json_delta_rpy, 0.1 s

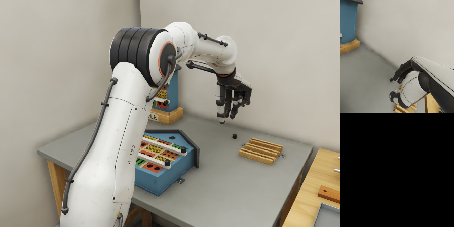R 762 236 945, -2 0 -100, 98 21 -2, 40, tips 21 36 176, 33 97 178, 9 97 178, -14 57 94, -30 55 85. Base. Camera -73 -354 1384, 63 67 -39, 73 -69 -2

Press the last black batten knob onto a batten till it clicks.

{"arm": {"position": {"x": 21.2, "y": 2.6, "z": -11.9}}}
